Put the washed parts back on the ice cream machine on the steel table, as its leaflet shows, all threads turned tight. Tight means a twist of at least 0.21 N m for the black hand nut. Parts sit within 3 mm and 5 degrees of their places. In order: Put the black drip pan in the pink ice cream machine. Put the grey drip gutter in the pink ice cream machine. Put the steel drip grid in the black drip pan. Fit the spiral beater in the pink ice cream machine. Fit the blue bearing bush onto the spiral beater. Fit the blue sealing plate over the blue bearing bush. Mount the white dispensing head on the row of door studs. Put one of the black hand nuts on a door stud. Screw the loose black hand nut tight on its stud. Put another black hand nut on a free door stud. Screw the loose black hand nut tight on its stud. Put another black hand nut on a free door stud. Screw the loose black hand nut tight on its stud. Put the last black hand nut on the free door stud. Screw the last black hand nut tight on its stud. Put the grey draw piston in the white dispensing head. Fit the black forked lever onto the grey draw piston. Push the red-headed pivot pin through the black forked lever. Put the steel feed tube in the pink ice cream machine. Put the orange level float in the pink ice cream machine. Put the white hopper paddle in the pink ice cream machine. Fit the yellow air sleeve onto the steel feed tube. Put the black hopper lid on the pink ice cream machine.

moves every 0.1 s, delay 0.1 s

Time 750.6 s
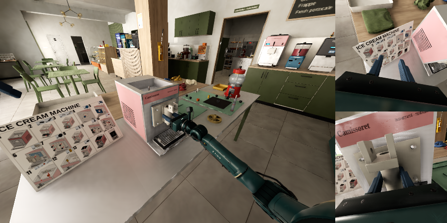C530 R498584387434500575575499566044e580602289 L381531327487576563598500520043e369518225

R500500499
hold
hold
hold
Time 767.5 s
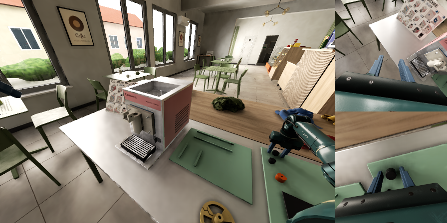C530 R649629353500600500583500445032e614569287 L381531327487576563598500520043e369518225

hold
hold
hold
hold
R500489500500501499500
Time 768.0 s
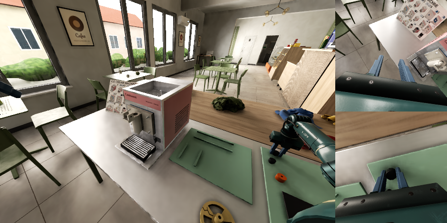C530 R649629353499600500583501445026e613569287 L381531327487576563598500520043e369518225

R500478500
R501474499
R500476500
R500486500
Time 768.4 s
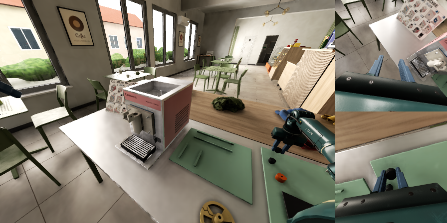C530 R649620353500600501583500444026e616566285 L381531327487576563598500520043e369518225

R500495500
hold
hold
B500501500
B499504500
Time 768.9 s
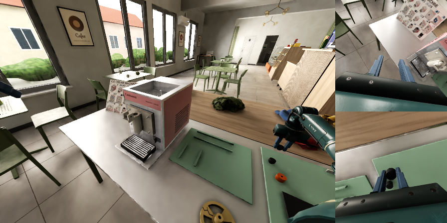C530 R649618353500600500583500444026e616565285 L381531327487576563598500520043e369518225

B498509500
B497514500
B497518499
B496521499
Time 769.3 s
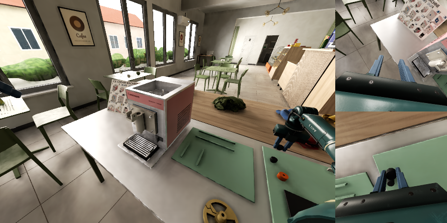C530 R649617353500600500583500444026e616565285 L381531327487576563598500520043e369518225

B495525499
B494529499
B493531499
B493533499
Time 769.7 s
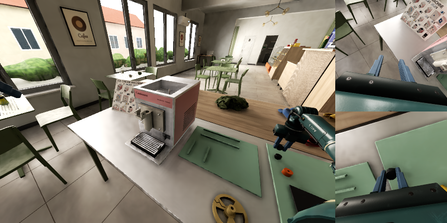C530 R649617353500600500583500444026e616565285 L381531327487576563598500520043e369518225

B493535499
B492537499
B492537499
B492537499
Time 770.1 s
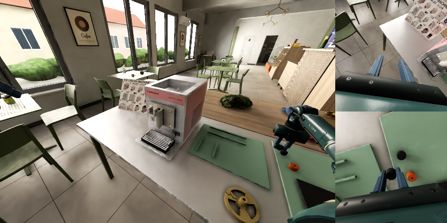C530 R649617353500600500583500444026e618565286 L381531327487576563598500520043e371518226

B493536499
B493535499
B493534499
B493532499
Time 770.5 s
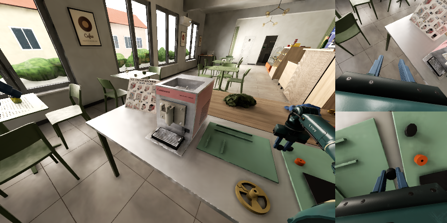C530 R649617353500600500583500444026e616565285 L381531327487576563598500520043e369518225

B494529500
B495525500
B496522499
B496518499
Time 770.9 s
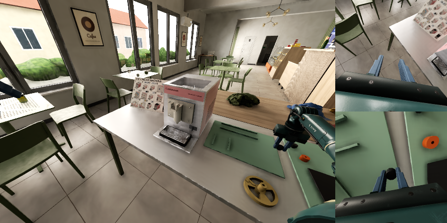C530 R649617353500600500583500444026e617565286 L381531327487576563598500520043e370518225

B497514500
B498510500
hold
hold
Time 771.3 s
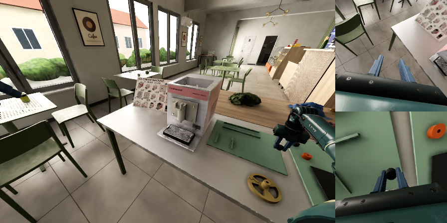C530 R649617353500600500583500444026e616565285 L381531327487576563598500520043e370518225

hold
hold
hold
R487499497502500498500
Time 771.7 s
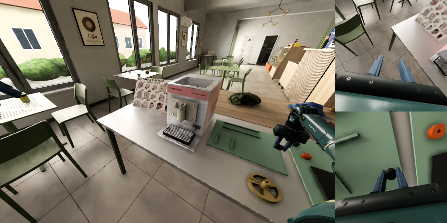C530 R649617353500600500583500444026e616565285 L381531327487576563598500520043e369518225

R473498493505499496500
R468497490505499496500
R462496490506499496500
R454496489508499494500
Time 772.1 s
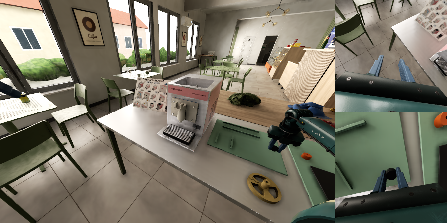C530 R633616349510599510584497445026e624563270 L381531327487576563598500520043e369518225

R446495487509499493500
R442494486509498494500
R441494486508498494500
R441495486508498493500
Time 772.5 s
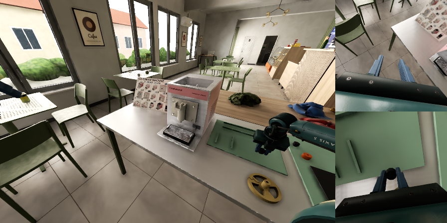C530 R611614344519596522585495447026e629549264 L381531327487576563598500520043e369518225

R441495487509498493500
R441494487510498493500
R442493488510498492500
R443493488509498492500
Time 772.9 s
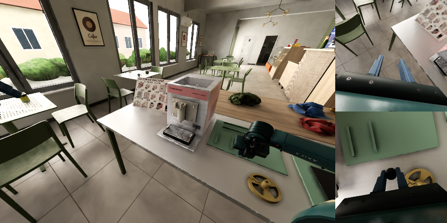C530 R582611338530588537585493449026e624566268 L381531327487576563598500520043e369518225

R442493488509499492500e468544532
R441493487509499492500e465529541
R448493489508498493500e468509544
R462495493506498495500e478484542
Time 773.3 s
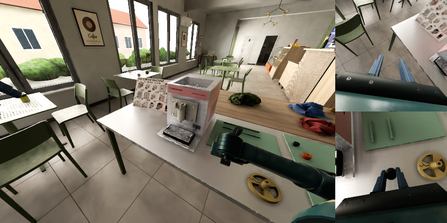C530 R559608333538578549586490449026e610579284 L381531327487576563598500520043e370518225

R475498495504499496500e487466539
R479499495503499497500e485461537
R479498496502499497500e480462535
R477495499503499496500e470462536
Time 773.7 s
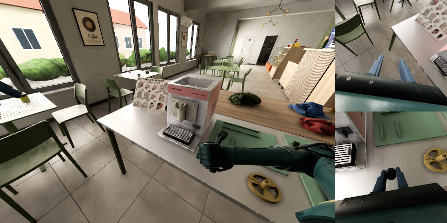C530 R550607331541574553586489450026e602564301 L381531327486576563598500520043e369518225

R470490507506499494500e453455541
R465485517509499491500e442454539
R464478529512499489500e440459530
R464474538513498489500e441457520
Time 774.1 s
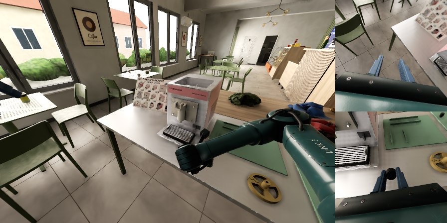C530 R535601338549560563585485449026e579546317 L381531327487576563598500520043e369518225

R463472544513497489500e439453511
R463471545513497489500e436452502
R464471544513497488500e442468497
R463470544513497489500e450484495
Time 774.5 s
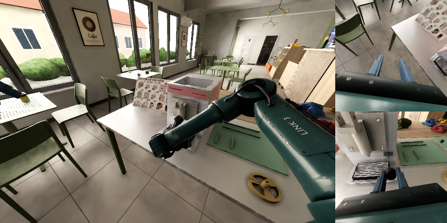C530 R520588358555537575583480448026e552527319 L381531327487576563598500520043e370518225

R463472544513497489500
R463473543513496489500
R466475541512496489500
R471477540511497490500
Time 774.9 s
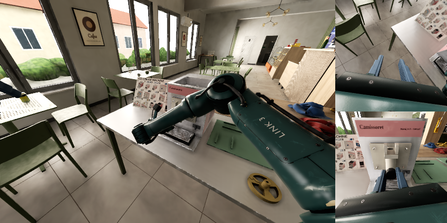C530 R502574379557509582581476447026e533528316 L381531327487576563598500520043e369518225

R483484537508498493500
R497491534505498495500
R509497531
R515501527500499499500
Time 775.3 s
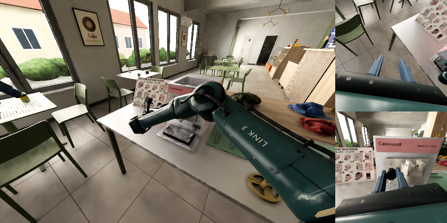C530 R502570393556500583580475446026e527532315 L381531327487576563598500520043e369518225

R512503517
hold
hold
hold
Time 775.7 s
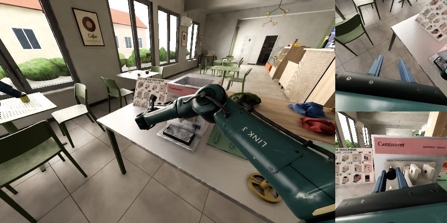C530 R504570396555500583581475447026e529533316 L381531327487576563598500520043e369518225

hold
hold
hold
R501501500
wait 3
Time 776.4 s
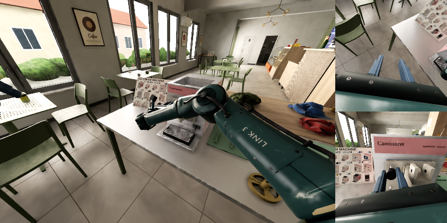C530 R504571396555500583581474447026e529533316 L381531327487576563598500520043e369518225

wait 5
R500499500
hold
hold
hold
R500500501
R502500503
R503500504
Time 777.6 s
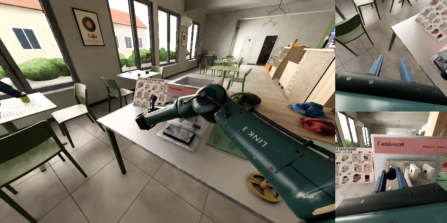C530 R504570396555500583581474447026e529533316 L381531327487576563598500520043e369518225

R503500505
R503500505
R503500504500499500500
R503500504
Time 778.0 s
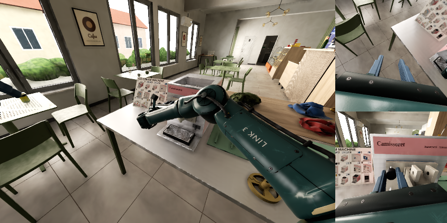C530 R506570398555500584581474447026e530534316 L381531327487576563598500520043e369518225

R503500505
R503500505
R503500505
R503500504
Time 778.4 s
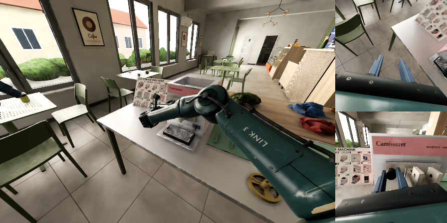C530 R507570400555500584581474447026e531534316 L381531327487576563598500520043e369518225

R503500504
R503499505
R503499505
R502499504
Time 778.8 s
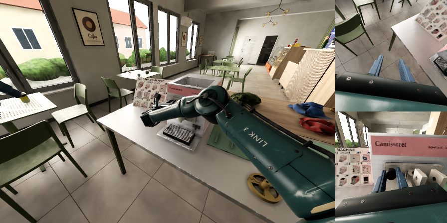C530 R508571402555500584581474447026e531535317 L381531327487576563598500520043e369518225

hold
R500500500
hold
hold
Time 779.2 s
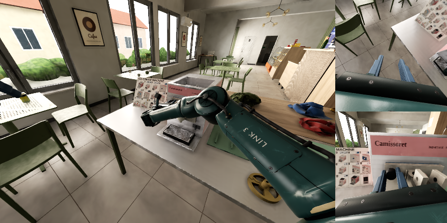C530 R508571402555500584581474447026e531535317 L381531327487576563598500520043e369518225

hold
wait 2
R500499501511500517500
R500499501522500535500
R500499501527500542500
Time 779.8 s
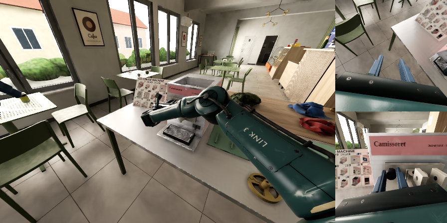C530 R508571402555501584584495445026e532536317 L381531327487576563598500520043e369518225

R500499501527500541500
R500499501527500542500
R500499501525500539500
R500499501515501524500
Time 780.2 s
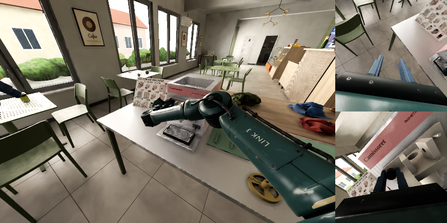C530 R509571402554500584565564458026e536540318 L381531327487576563598500520043e369518225

R500499500505501509500
R500499500501500502500
hold
hold
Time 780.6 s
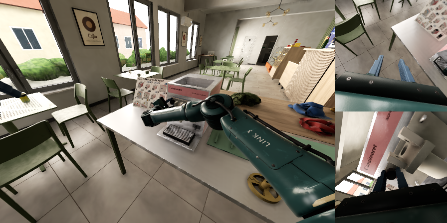C530 R509571402555501584554576464026e536541319 L381531327487576563598500520043e369518225

R500499501487500479510
R500499501473500458508
R500500500468500451500
R500501499468500451500
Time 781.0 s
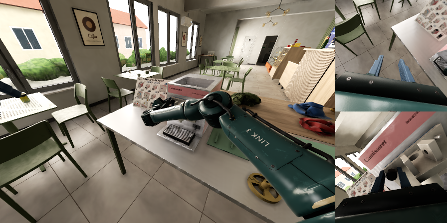C530 R509570403555500584581526447034e534538318 L381531327487576563598500520043e369518225

R500500500469500451500
R500500500468500451500
R499500500468500451500e495494497
R500501500468500451500e501499499
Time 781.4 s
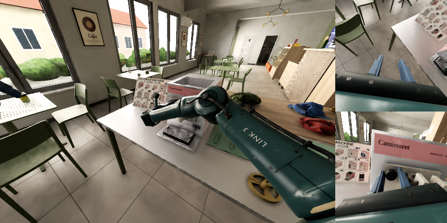C530 R508570403555500584562433459034e530534317 L381531327487576563598500520043e369518225

R500500500468500451500
R500500500468499451500e502498500
R499499500468499450500e504501501
R501501500469500451500
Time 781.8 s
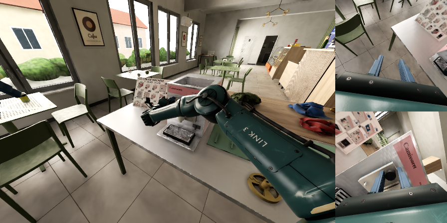C530 R508570402554501584505400497034e531534317 L381531327487576563598500520043e369518225

R501501500469500450500e501501500
R499500500468500450500e501501500
R500501500468500451500e501500500
R500499500468500451500e501499500
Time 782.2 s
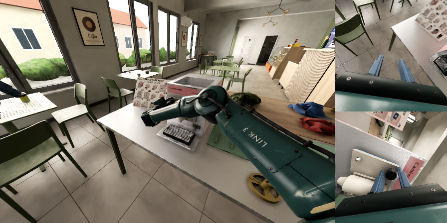C530 R508570402554500584438433540034e531534317 L381531327487576563598500520043e369518225

R500500500468500451500e501500500
R500500500469500451500e501501500
R500500500468500451500e502501500
R500500500468500451500
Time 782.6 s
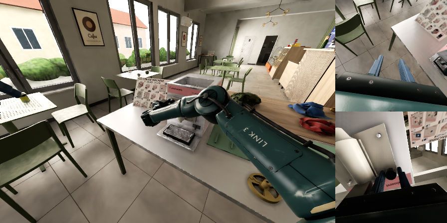C530 R508570402555501584417515554034e531535317 L381531327487576563598500520043e369518225

R500500500468499450500e501499500
R500499500469499451500
R501501500468500451500e501500500
R499500500472500457466
